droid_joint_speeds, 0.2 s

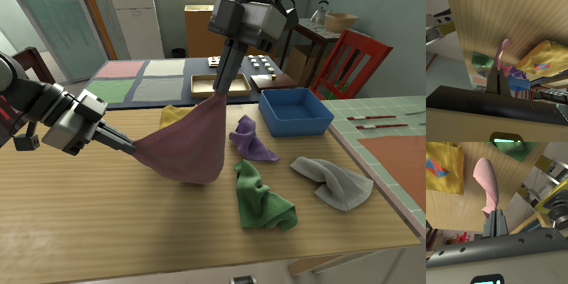R joints 136 24 -126 89 -24 75 101, 408 -53 1082, -22 35 -91, -85 -53 0, 2. L joints 84 66 -79 120 113 -66 -35, 380 141 970, 3 -61 -80, 100 7 -2, 3. Torso joints 359. Base. Head -6 46. Camera 120 -8 1233, 69 -7 -72, -10 -99 0

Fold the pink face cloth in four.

[0.06, 0.32, -0.10, 0.33, 0.09, -0.44, 0.45, 1.00, 0.30, -0.16, 0.07, -0.17, -0.01, -0.56, 0.13, 1.00, 0.000, 0.000, 0.000, 0.00, 0.00, 0.00]
